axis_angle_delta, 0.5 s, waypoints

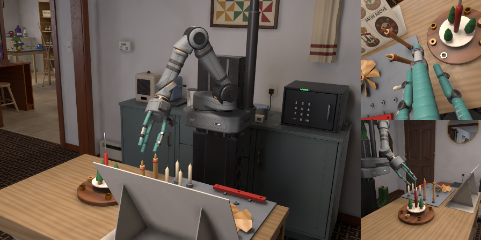R 555 -10 180, 70 15 -70, 30 -95 10, 56. Base. Camera 1651 778 675, -83 -48 -27, -51 86 2

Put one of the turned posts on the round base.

position: 0.7 5.5 -1.7; rotation: 0.91 -0.16 0.39 7.8
base: 0.0 0.0 0.0
